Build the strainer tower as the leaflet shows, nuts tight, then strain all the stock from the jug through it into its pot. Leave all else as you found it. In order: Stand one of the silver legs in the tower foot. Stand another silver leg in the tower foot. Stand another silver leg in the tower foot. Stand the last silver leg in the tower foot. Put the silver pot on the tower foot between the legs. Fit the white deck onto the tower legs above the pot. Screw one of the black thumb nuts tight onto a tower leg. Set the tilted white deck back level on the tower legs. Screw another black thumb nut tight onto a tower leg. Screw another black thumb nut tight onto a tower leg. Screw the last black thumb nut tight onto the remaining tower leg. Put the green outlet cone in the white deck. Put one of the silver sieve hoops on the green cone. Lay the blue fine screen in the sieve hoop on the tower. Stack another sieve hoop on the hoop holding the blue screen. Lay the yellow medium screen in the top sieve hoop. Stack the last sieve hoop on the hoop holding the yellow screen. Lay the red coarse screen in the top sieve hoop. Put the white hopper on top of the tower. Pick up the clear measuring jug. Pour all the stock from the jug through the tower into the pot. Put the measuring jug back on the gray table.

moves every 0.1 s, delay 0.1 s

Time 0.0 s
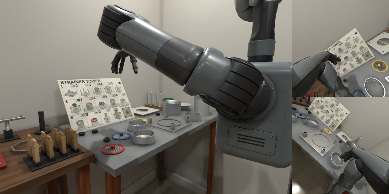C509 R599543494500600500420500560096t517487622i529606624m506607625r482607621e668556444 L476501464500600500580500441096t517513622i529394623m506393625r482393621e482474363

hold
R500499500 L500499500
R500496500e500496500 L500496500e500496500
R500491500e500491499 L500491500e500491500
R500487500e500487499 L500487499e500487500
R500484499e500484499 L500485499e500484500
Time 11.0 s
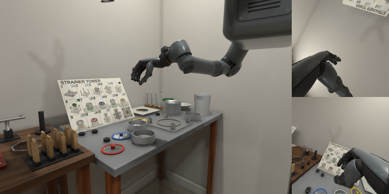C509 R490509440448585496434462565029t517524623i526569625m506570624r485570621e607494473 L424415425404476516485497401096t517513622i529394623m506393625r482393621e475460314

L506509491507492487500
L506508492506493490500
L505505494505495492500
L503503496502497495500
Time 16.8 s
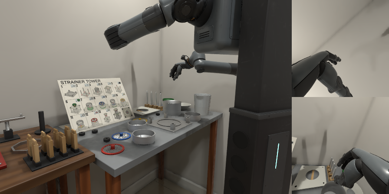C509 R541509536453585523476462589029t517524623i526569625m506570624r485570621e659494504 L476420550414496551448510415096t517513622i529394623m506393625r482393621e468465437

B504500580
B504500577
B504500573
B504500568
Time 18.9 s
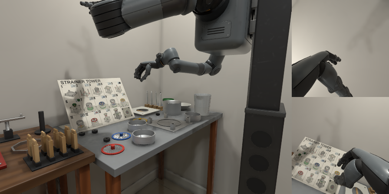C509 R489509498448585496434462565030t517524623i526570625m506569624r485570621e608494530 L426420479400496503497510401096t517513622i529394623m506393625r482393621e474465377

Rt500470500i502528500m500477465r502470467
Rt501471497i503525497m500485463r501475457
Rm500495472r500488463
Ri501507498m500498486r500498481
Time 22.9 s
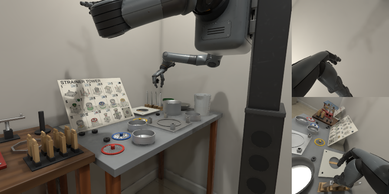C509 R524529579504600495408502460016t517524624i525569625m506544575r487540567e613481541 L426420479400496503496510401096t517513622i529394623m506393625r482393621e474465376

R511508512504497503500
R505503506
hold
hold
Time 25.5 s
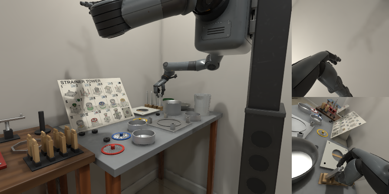C509 R525548583499600500409499458007t517530624i525563625m506544575r487540567e611486538 L426420479400496503497510401096t517513622i529394623m506393625r482393621e474465377

Rt500505500i500495500
Rt500505500i500495500
Rt500502499i500497499m500500499
Rt501505498i500494497m500500498r500500498
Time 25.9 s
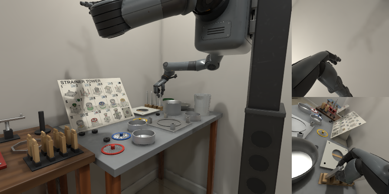C509 R525548583499600500409499458001t517533624i525559626m506544575r487540567e611486538 L426420479400496503497510401096t517513622i529394623m506393625r482393621e474465377

Rt501510497i499490496m500500497r500500497
Rt501511497i499490496m500500497
R500495500m500500497r500500497
R500486500t502510497i499490496m500500497r500500497
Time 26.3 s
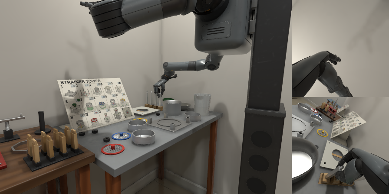C509 R525548583499600500409500458000t516534623i524557625m506544573r487540564e611486538 L426420479400496503497510401096t517513622i529394623m506393625r482393621e474465377

R500478500m500500497r500500497
R499474500t503510497m500500497r500500497
R498478495500498499500
R496487486500495500500m500500497r500501497
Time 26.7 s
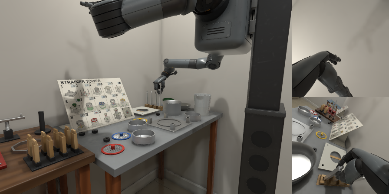C509 R525540583499600500409499458000t516535623i524557625m506544569r487540561e613484539 L426420479400496503497510401096t517513622i529394623m506393625r482393621e474465377

R493493475499491500500
R491496465499487500500m500500497
R490497458500484500500m500500497r500501499
R491499453500482500500
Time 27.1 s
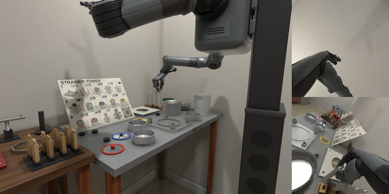C509 R522536573500600500416500446000t516535623i524557625m506544566r487541558e614484539 L426420479400496503497510401096t517513622i529394623m506393625r482393621e474465377

R492499453500482500500e499502498
R493499452499482500500m500501499r500501499
R495499452499482499500
R496499452499483499500
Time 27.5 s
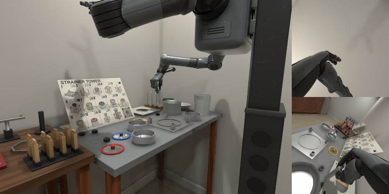C509 R519535552500600500433500426000t516535623i524557625m506544563r487542557e614486537 L426420479400496503497510401096t517513622i529394623m506393625r482393621e474464376

R497499451499482500500
R499500452500482500500
R500500452500483500500
R501499451499483500500
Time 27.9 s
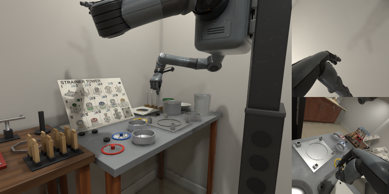C509 R518535530500600500456500410000t516535623i524557625m506545563r486543556e612488536 L426420479400496503497510401096t517513622i529394623m506393625r482393621e474464376

R502499452499482500500
R503499452500482500500
R505499452500482500500
R506499452499482499500
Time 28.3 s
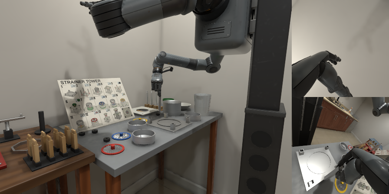C509 R519535509500600501481501402000t516535623i524557625m506545563r486543556e608491533 L426420479400496503497510401096t517513622i529394623m506393625r482393621e474464376

R507499452499483499500
R508500452500483500500
R509499453500482500500
R511498453499482500500
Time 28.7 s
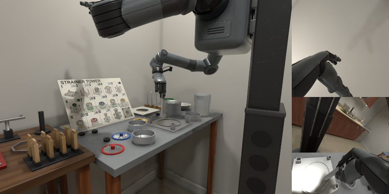C509 R522535488500600501508501400000t516535623i524557625m506545563r486543556e602493530 L426420479400496503497510401096t517513622i529394623m506393625r482393621e474464377

R512499455499483500500
R512499459500485500500t504510497
R511498466500487500500
R509498475499490500500
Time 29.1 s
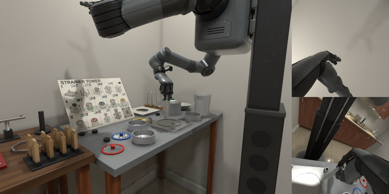C509 R527535468500600501533501406000t516535623i524557625m506545563r486543556e595496526 L426420479400496503497510401096t517513622i529394623m506393625r482393621e474464377

R506499486499494499500
R502500495
R500500499500500500500
R500500500
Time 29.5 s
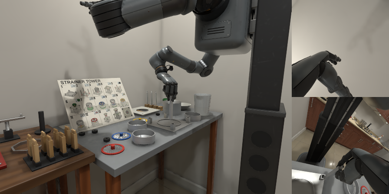C509 R530534461501600500543500410000t517534623i524558625m506545563r486543556e592496524 L426420479400496503497510401096t517513622i529394623m506393625r482393621e474464376

hold
hold
R503503499500501499500
R506506498500502499500
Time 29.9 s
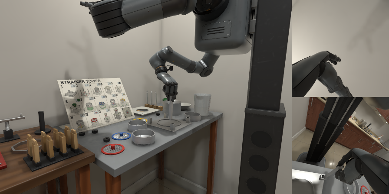C509 R530534461500600500543500410000t517534623i524558625m506545563r486543556e592496524 L426420479400496503497510401096t517513622i529394623m506393625r482393621e474464376

R506508498500502499500
R504508499
R502506499
hold
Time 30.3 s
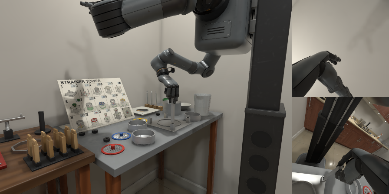C509 R532537460502600500541500409000t517534623i524558625m506545563r486543556e595497524 L426420479400496503497510401096t517513622i529394623m506393625r482393621e474464376

R500500500
hold
hold
R499500500
R499501500500500499500
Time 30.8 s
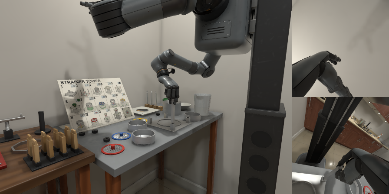C509 R532538460502600500541500409000t517534623i524558625m506545563r486543556e595497524 L426420479400496503497510401096t517513622i529394623m506393625r482393621e474464376

R499502499
R500502499
R500502499
R501502499
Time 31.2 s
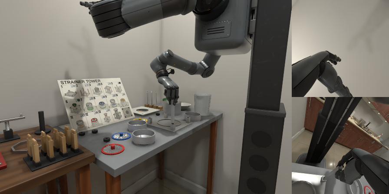C509 R532539460503600500541499409000t517534623i524558625m506545563r486543556e594498523 L426420479400496503497510401096t517513622i529394623m506393625r482393621e474464376

R500503500
R500503500
R500504500
R500504500
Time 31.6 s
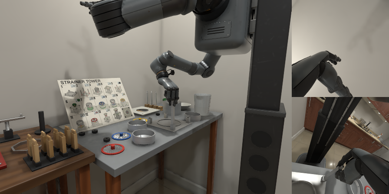C509 R532540460503600500541499409000t517534623i524558625m506545563r486543556e594498523 L426420479400496503497510401096t517513622i529394623m506393625r482393621e474464376

R500504500t501510497
R501505500
R501505500
R500505500
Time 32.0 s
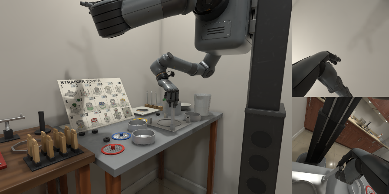C509 R532543460503600500541499409000t516535623i524557625m506545563r486543556e595498523 L426420479400496503497510401096t517513622i529394623m506393625r482393621e474464376

R500506500
R500506500
R500505500
R500505500
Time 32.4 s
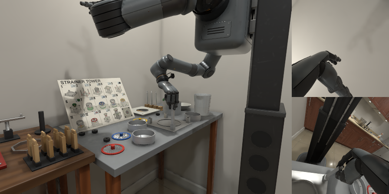C509 R532545460503600500540499409000t516535623i524557625m506545563r486543556e595498523 L426420479400496503497510401096t517513622i529394623m506393625r482393621e474464376

R500506500
R500506500
R500505500
R500506500
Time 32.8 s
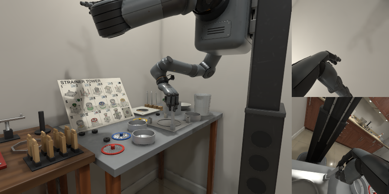C509 R532547460503600500541499409000t516535623i524557625m506545563r486543556e595499522 L426420479400496503497510401096t517513622i529394623m506393625r482393621e474464376

R500504500
R500499500
hold
Rt503511497
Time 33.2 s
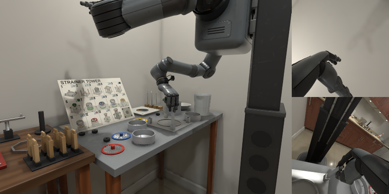C509 R532548460503600500541499409000t516534623i524557624m506545563r486543556e595499522 L426420479400496503497510401096t517513622i529394623m506393625r482393621e474464376

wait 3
Rt502507498i499494498
Rt501502500i500499500
Rt500499500i500501500
Rt500498500i500501500
Rt500498500i500502500
Rt500498500i500502500
Rt501494500i501507500m500499503r500499502
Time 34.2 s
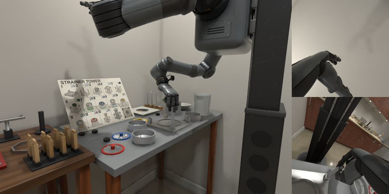C509 R532548460503600500541499409004t516532624i525559625m506545563r486543556e595499522 L426420479400496503497510401096t517513622i529394623m506393625r482393621e474464376

Rt501492500i501508500m500500506r500499505
Rm500500506r500500506
Ri500504500m500500506r500499505
Rt500499500m500500505r500499505
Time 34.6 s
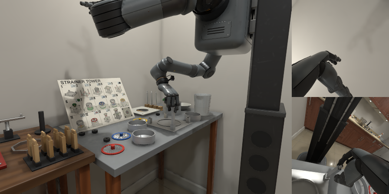C509 R532548460503600500541499409014t517525624i525567625m506544568r487542561e595499522 L426420479400496503497510401096t517513622i529394623m506393625r482393621e474464376

Rm500499505r500499504
R500497500
R500486500m500500502
R500476500
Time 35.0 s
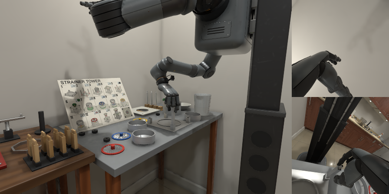C509 R532547460503600500541499409016t517524624i525569625m506543574r487541566e595499522 L426420479400496503497510401096t517513622i529394623m506393625r482393621e474464376

R500471501
R498470504500503500500
R492473513501507500500
R487475524500511500500
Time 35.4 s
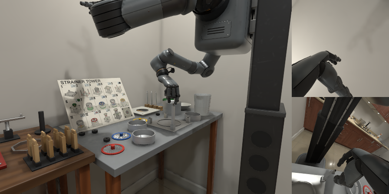C509 R531536461502600500539499408016t517524624i525569625m506544575r487541566e594497525 L426420479400496503497510401096t517513622i529394623m506393625r482393621e474464376

R483476535500514500500
R481478542500516500500
R481481545500517500500
R483484548500517500500e508492510
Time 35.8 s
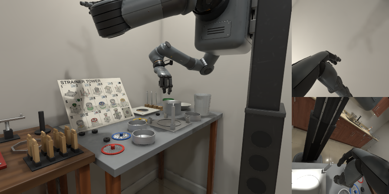C509 R524525474502600500520500402016t517524624i525569625m506544575r487541566e596493530 L426420479400496503497510401096t517513622i529394623m506393625r482393621e474464376

R484486550501517500500e508493509
R485488550501517500500
R486491552501517501500
R489493552500517501500
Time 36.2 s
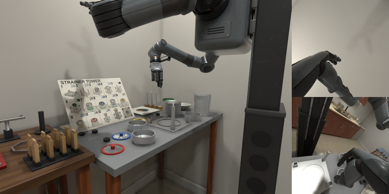C509 R517518496502600500494500400016t517524624i525569625m506544575r487541566e599489534 L426420479400496503497510401096t517513622i529394623m506393625r482393621e474465376

R491495552500517500500
R492498552501516500500
R493500553501516501500
R495501553501517501500
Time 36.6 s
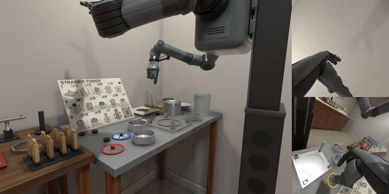C509 R512516519502600499468500405016t517524624i525569625m506544575r487541566e602485538 L426420479400496503497510401096t517513622i529394623m506393625r482393621e474464376

R496503553501517500500
R498506553501517500500
R500508553501517500500
R501509552501516500500
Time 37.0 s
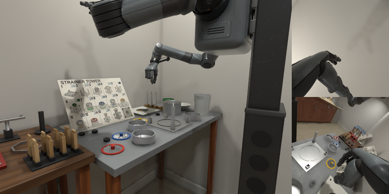C509 R510518543501600499445500416016t517524624i525569625m506544575r487541566e604482540 L426420479400496503497510401096t517513622i529394623m506393625r482393621e474464376

R503511552501517501500
R505513551501517501500
R507515551501517500500
R508516548501516500500
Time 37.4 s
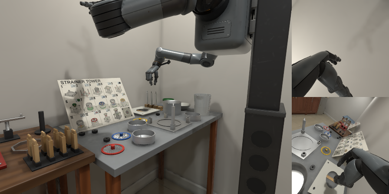C509 R511524569501600499424500436016t517524624i525569625m506544575r487541566e603480542 L426420479400496503497510401096t517513622i529394623m506393625r482393621e474464376

R509517545502515500500
R509516539502514500500
R507513529501511500500
R505509518501507500500
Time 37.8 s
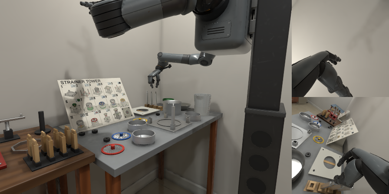C509 R515530586501600500412501452016t517524624i525569625m506544575r487541566e601478543 L426420479400496503497510401096t517513622i529394623m506393625r482393621e474464376

R503505508
hold
hold
hold
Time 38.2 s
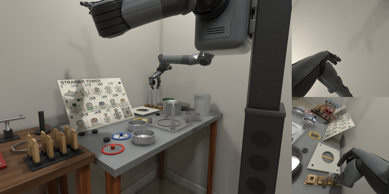C509 R516533591501600500409501458016t517524624i525569625m506544575r487541566e600478543 L426420479400496503497510401096t517513622i529394623m506393625r482393621e474464376

hold
R500508499
R500516499499500501500
R500520499
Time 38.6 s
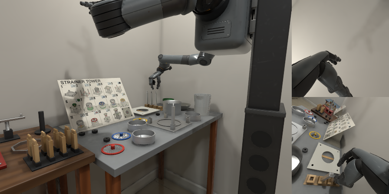C509 R516534591501600501409501458016t517524624i525569625m506544575r487541566e600478543 L426420479400496503497510401096t517513622i529394623m506393625r482393621e474464376

R500519500
R500519500
R500517499
R500515500
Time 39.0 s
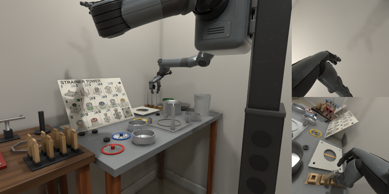C509 R516542591500600499409500458016t517524624i525569625m506544575r487541566e597480541 L426420479400496503497510401096t517513622i529394623m506393625r482393621e474464376

R500512500
R500507499
hold
R501500500
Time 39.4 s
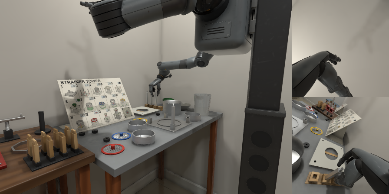C509 R516548591500600500409500458016t517524624i525569625m506544575r487541566e595481541 L426420479400496503497510401096t517513622i529394623m506393625r482393621e474464376

hold
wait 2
Rt500506500i500496500
hold
Ri500496500
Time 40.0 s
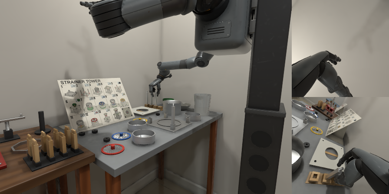C509 R516548591500600500409500458013t517526624i525567625m506544575r487541566e595481541 L426420479400496503497510401096t517513622i529394623m506393625r482393621e474464376

Rt500505500i500496500
Rt500505500i500496500
Rt500505500i500496500
R500500500t500505500i500495500
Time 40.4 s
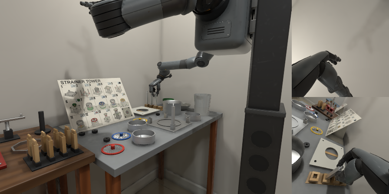C509 R516548591500600500409500458004t517533624i525562625m506544575r487541566e595481541 L426420479400496503497510401096t517513622i529394623m506393625r482393621e474464376

Rt500505500i500495500
Rt500501499i500499499
Rt501505498i500496498m500500499
Rt501509497i499492497m500500497r500500497
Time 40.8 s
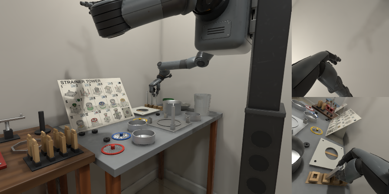C509 R516548591500600500409500458001t517535624i525560625m506544575r487541566e595481541 L426420479400496503497510401096t517513622i529394623m506393625r482393621e474464376

Rt501510497i499490497
R500495500m500500497r500500497
R500486500t502510497m500500497r500500497
R500477500m500500497
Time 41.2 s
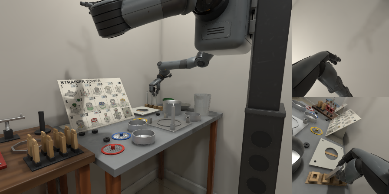C509 R516546591500600500409500458000t516536623i525559625m506544571r487541563e595481541 L426420479400496503497510401096t517513622i529394623m506393625r482393621e474465376

R500472500500499500500m500500497r500500497
R499473495500496500500
R498479485500493500500m500500497r500501497
R499487473500489500500
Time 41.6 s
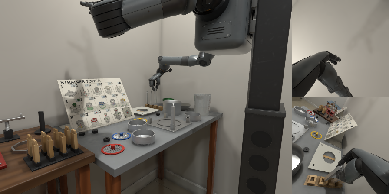C509 R516535589500600500411500454000t516536623i525559625m506544568r487541560e599479542 L426420479400496503497510401096t517513622i529394623m506393625r482393621e474464376

R499490462499486500500
R500492455499484500500t503510497m500500497r500501498
R502493452500483500500
R505494451500482500500e515505497
